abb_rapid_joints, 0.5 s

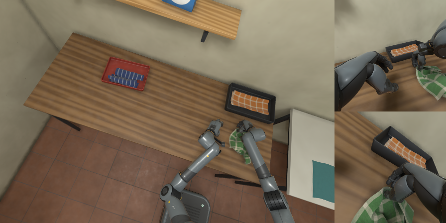R joints 62 3 -38 30 24 -53 42, 764 -52 18, -9 8 -99, 99 -8 -10, 18, tips 17 29 124, 25 63 125, 6 64 124, -13 40 67. L joints 21 25 -18 101 32 -56 39, 666 127 125, 17 -51 -85, -98 -3 -18, 45, tips 17 -16 124, 26 -78 125, 6 -78 125, -13 -41 67. Torso joints 705. Base. Camera 291 490 1146, 35 0 -94, 30 -95 11
T_ROB_R: MoveAbsJ [62.0,3.3,-37.5,29.7,24.4,-53.0,41.9], vmax, fine, tool0;
T_ROB_R: g_MoveTo 18.2;
T_ROB_R: Set_thumb [17.1,28.8,123.6];
T_ROB_R: Set_index [25.0,63.3,124.8];
T_ROB_R: Set_middle [5.6,63.8,124.4];
T_ROB_R: Set_ring [-13.1,40.2,67.0];
T_ROB_L: MoveAbsJ [21.4,25.4,-18.3,101.1,31.6,-55.6,39.1], vmax, fine, tool0;
T_ROB_L: g_MoveTo 45.3;
T_ROB_L: Set_thumb [16.8,-15.9,123.7];
T_ROB_L: Set_index [26.3,-77.8,124.9];
T_ROB_L: Set_middle [5.6,-77.8,124.5];
T_ROB_L: Set_ring [-13.1,-40.6,66.5];
Set_torso [705.0];
Set_base [0.0,0.0,0.0];

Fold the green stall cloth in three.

T_ROB_R: MoveAbsJ [62.8,3.0,-36.9,28.8,25.9,-54.8,40.6], vmax, fine, tool0;
T_ROB_R: g_MoveTo 1.5;
T_ROB_R: Set_thumb [17.2,36.4,123.6];
T_ROB_R: Set_index [23.5,52.6,124.9];
T_ROB_R: Set_middle [5.6,54.1,124.4];
T_ROB_R: Set_ring [-13.3,40.8,66.8];
T_ROB_L: g_MoveTo 45.6;
T_ROB_L: Set_thumb [16.9,-15.5,123.7];
T_ROB_L: Set_index [26.6,-77.8,124.9];
T_ROB_L: Set_ring [-13.2,-40.6,66.6];
